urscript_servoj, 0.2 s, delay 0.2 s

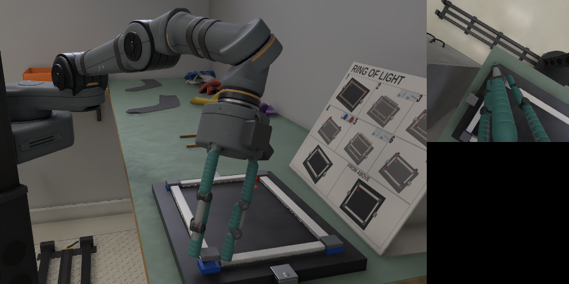R joints 67 37 66 31 -54 92 24, -136 -644 63, -45 -1 -89, -44 87 22, 46. Torso joints 717. Base. Camera -582 -910 381, 83 47 -30, 50 -87 0
servoj([1.1718, 0.6394, 1.1531, 0.5359, -0.9484, 1.6123, 0.4148])
rq_move(163)
set_torso([0.717])
set_base([0.000, 0.000, 0.0000])

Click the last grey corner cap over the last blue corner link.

servoj([1.1582, 0.6525, 1.1681, 0.5449, -0.9542, 1.5952, 0.4212])
rq_move(175)
set_base([0.000, 0.000, 0.0001])
